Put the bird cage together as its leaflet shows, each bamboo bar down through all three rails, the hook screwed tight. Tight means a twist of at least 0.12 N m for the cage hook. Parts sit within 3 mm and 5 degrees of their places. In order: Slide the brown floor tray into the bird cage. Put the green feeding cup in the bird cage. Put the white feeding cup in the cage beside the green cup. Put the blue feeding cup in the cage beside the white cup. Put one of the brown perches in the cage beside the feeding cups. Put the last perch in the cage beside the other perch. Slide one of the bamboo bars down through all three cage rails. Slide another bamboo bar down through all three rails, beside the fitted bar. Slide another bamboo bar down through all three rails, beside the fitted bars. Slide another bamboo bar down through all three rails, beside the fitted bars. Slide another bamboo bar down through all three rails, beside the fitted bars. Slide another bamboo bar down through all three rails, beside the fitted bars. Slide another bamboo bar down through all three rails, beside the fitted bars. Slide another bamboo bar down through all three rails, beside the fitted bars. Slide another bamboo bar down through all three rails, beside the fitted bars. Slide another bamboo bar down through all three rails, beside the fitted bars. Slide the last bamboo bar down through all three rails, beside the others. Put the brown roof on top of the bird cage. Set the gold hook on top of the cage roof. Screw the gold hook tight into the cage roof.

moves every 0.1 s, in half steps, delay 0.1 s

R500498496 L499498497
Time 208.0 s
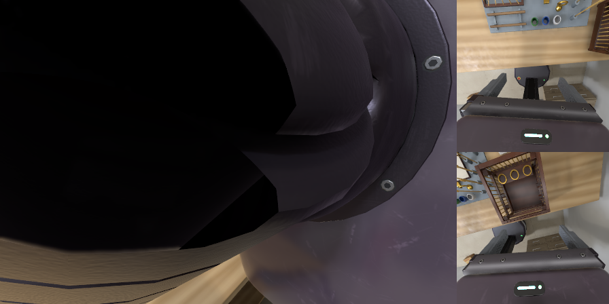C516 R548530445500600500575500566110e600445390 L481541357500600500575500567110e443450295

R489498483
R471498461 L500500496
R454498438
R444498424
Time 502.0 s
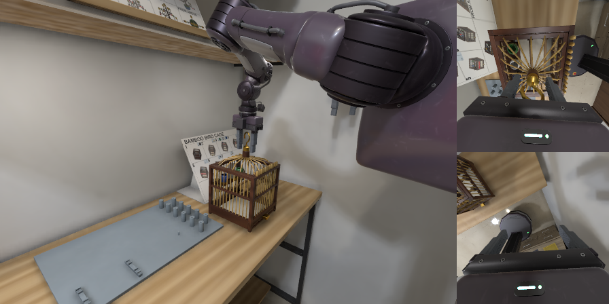C516 R616517477500600500587500550110e675432428 L519552456501600501583500444054e502462385

L500498497499398498500e504504505
L499498496500398500500e504502505
L499500496500398500500e505500503
L499498496500412500500
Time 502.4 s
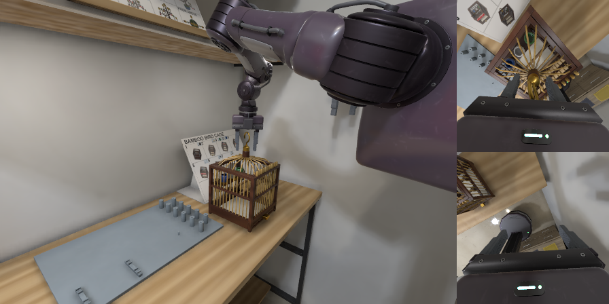C516 R616517477500600500587500550110e675432428 L519552456500600501598500519054e502462385

L499498496500450500500
Le505498503
hold
L500498497500500500460
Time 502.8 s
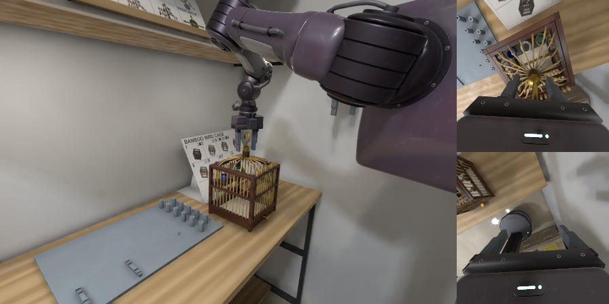C516 R616517477500600500587500550110e675432428 L519552456500600501592500540054e502462385

L502500496500500500460
L499500496500500500460
L499498496
hold
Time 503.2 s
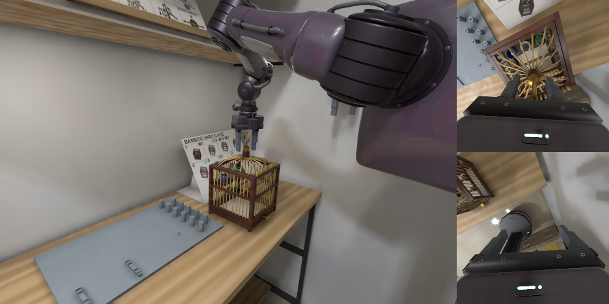C516 R616517477500600500587500550110e675432428 L519552456500600500592500540048e502462385

L499498496502500499460
L499498496502500499467
L496500495500500500500
L496500495500514500500
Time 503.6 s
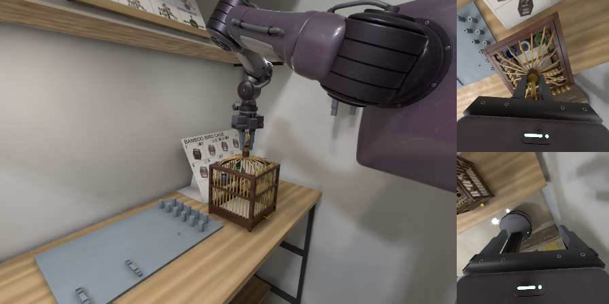C516 R617517477500600500587500550110e675432428 L520552456501600501592499540024e502462385

L496500495500552500500
L499500496500586500500
L499500496501598502500
L499500496501600502500e519478505
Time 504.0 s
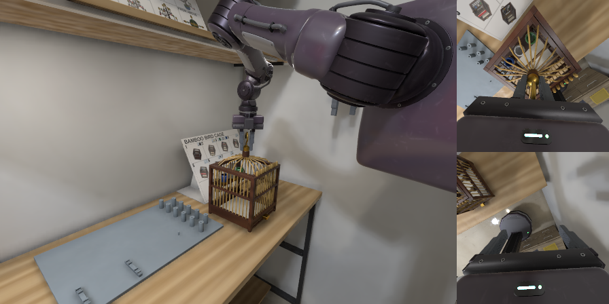C516 R616517477500600500587500550110e674432428 L520552456501600501599499486024e503459385

L499500496501600502500
L498500494501600502500
L498500494501600502500e511492504
L498500494501600502500e504502505
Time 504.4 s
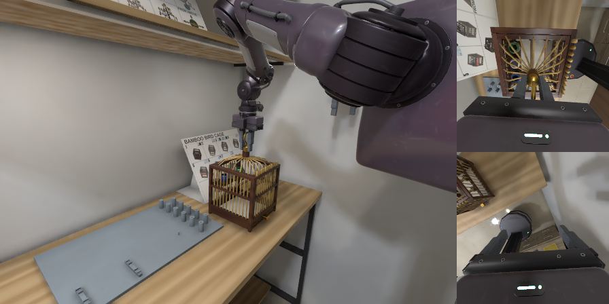C516 R617517477500600500587500550110e675432428 L520552456501600501561500421024e506455385

L498500494501600502500e504504505
L498500494501600502500e507502505
L499500493501600502500e504504505
L499500493501602502500e501508504
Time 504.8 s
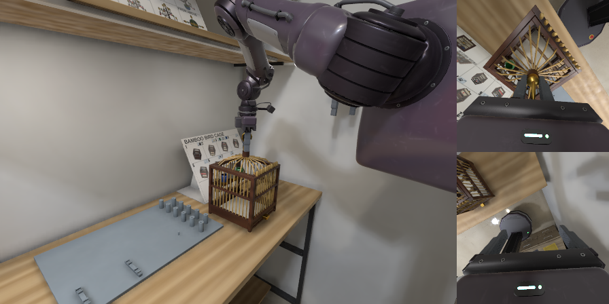C516 R617517477500600500587500550110e675432428 L520552456501600500489500401024e506455385

L499500493501602502500
L499502493500600500500e504504505
L499502493501600502500e499510506
L499502493501600502500e499510506
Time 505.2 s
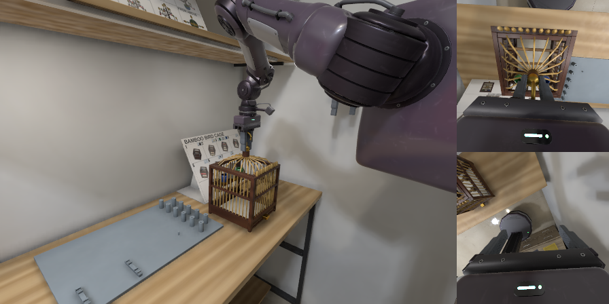C516 R616517477500600500587500550110e675432428 L520552456500600501422501437024e506455385

L499500493500600500500
L498500494500592500500e504504505
L496500495501564502500
L496500495500538500500
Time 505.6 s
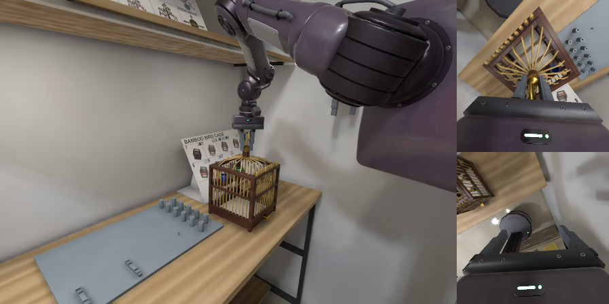C516 R617517476500600500587500550110e675432428 L520552456500600501400500496023e506455385

L496500495500530500500
L497500497500526500500
hold
hold
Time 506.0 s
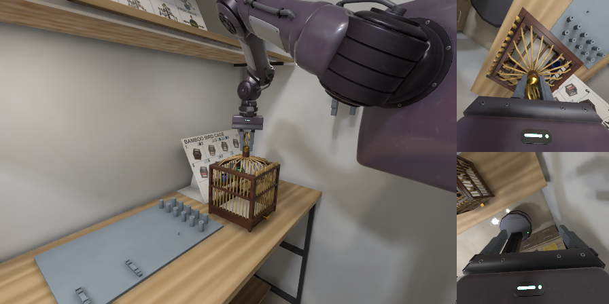C516 R617517477500600500587500550110e674432428 L520552456501600500401501512024e507454385

L497500497500502500532
hold
hold
hold
hold
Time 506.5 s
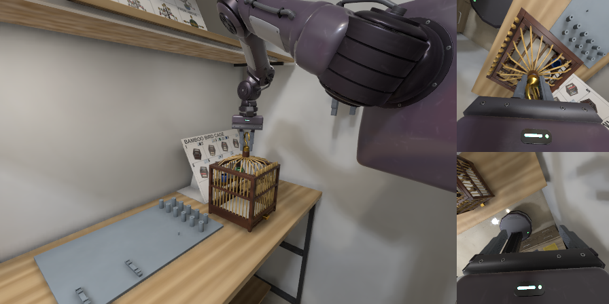C516 R616517477500600500587500550110e674432428 L519552456500600500401500512036e507454385

hold
hold
hold
L501498494
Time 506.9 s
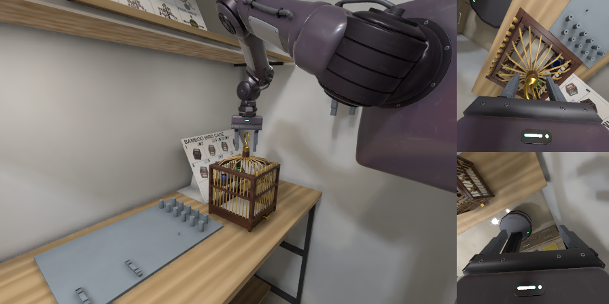C516 R616517477500600500587500550110e675432428 L519552456501600500401501513056e507454385

L499498480
L495496458
L492496445503500500500
L494496438
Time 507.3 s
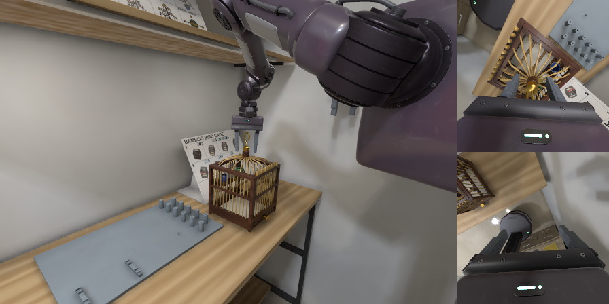C516 R616517477500600500587500550110e675432428 L519552449500600501401500513056e502452379

L503494431507500502500
L518490427515500503500
L526488420519500505500
L529486418521500506500
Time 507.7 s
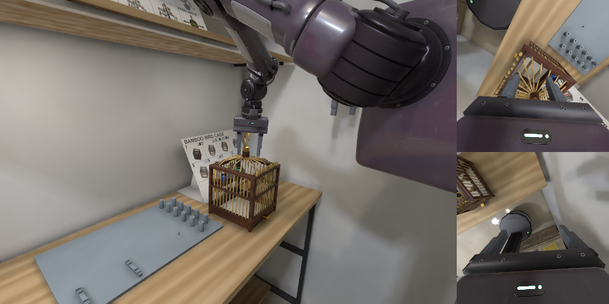C516 R616517477500600500587500550110e675432428 L522550433498599511401496512056e492448365

L530486419522500505500
L527488422521500504500
L523490436515500503500
L518492452511500504500
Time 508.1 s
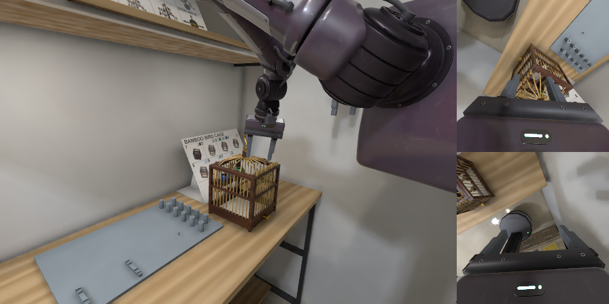C516 R616517476500600500587500550110e674432428 L528547417494596526401491511056e486447351

L510496471507500502500
hold
hold
hold
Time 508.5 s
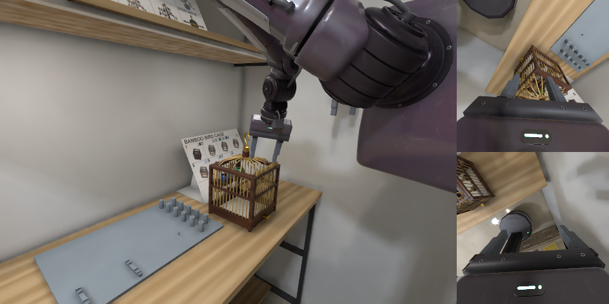C516 R616517477500600500587500550110e674432428 L529547414493595530401489511056e485447349

hold
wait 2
L502500499
hold
hold
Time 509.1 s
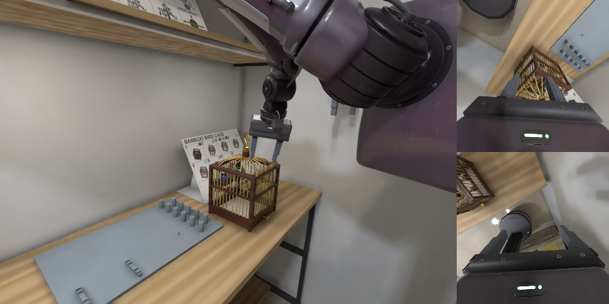C516 R616517476500600500587500550110e674432428 L529547414493595529401489511056e485447349

hold
hold
hold
hold
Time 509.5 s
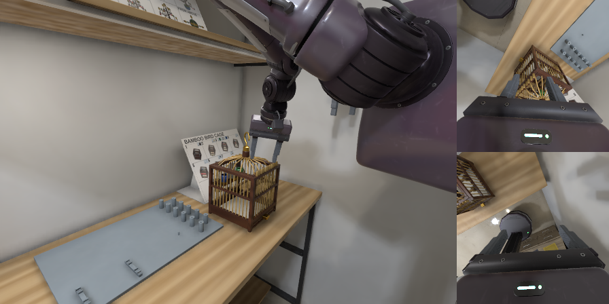C516 R616517477500600500587500550110e674432428 L529547414493595529401489511056e485447349

L500498497
hold
hold
hold
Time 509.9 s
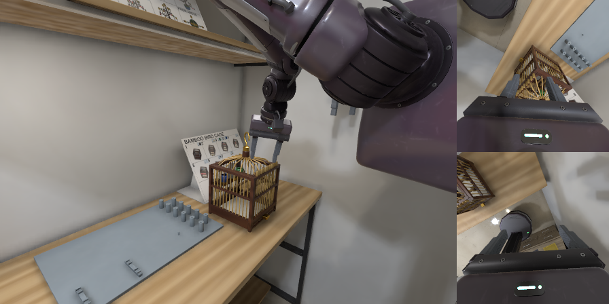C516 R616517477500600500587500550110e674432428 L529547414493595529401489511056e485447349

done
